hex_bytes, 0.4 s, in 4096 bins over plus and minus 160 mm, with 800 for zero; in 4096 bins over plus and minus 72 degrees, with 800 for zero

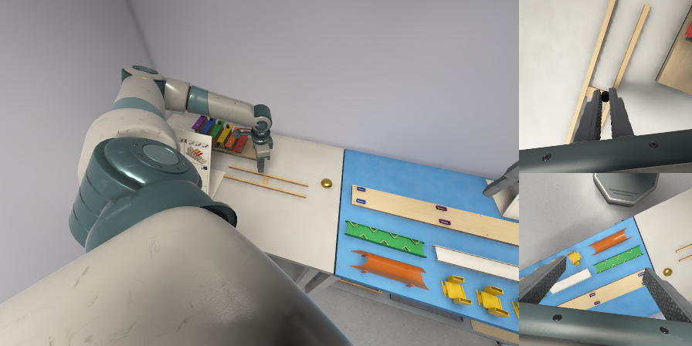R 422 280 128, 0 100 0, -63 0 78, 128. L 3 689 554, 0 100 0, -18 0 98, 13. Base. Head 51 52. Camera 1548, 0 79 61, 100 0 0

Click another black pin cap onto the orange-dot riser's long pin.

800800800800800800000989D5F73F7F57FD85DFFF800800800800800
